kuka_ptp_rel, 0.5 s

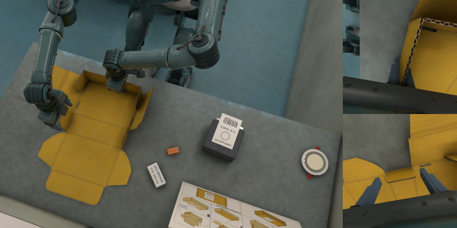R joints 92 -4 -101 17 -78 89 -76, 645 -101 65, 0 1 -100, -99 -11 0, 87. L joints 103 17 -113 96 -81 70 -9, 443 32 15, 3 0 -100, 100 9 3, 4. Torso joints 287. Base. Camera 802 394 1080, -30 -13 -95, -39 92 0

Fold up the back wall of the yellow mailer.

R: PTP_REL {A1 2.21, A2 11.10, A3 -0.14, A4 23.44, A5 -0.39, A6 -2.30, A7 11.92}
L: PTP_REL {A1 -0.07, A2 0.07, A3 -0.07, A4 -0.11, A5 -0.04, A6 -0.09, A7 0.71}
L: GRIP(0.0)
